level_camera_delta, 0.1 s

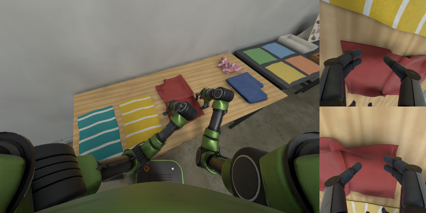R 293 653 444, -5 99 12, 41 13 -90, 50, tips 0 -34 145, 12 33 146, -12 33 146. L 81 652 355, -7 98 16, -47 -18 86, 49, tips 0 34 145, 12 -33 146, -12 -33 147. Base. Head 0 57. Camera 1530, 0 84 54, 100 0 0

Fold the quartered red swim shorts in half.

R521507454495499498501t500500500i500500500m500500500 L515506453497499498501t500500500i500500500m500500500 B500500500
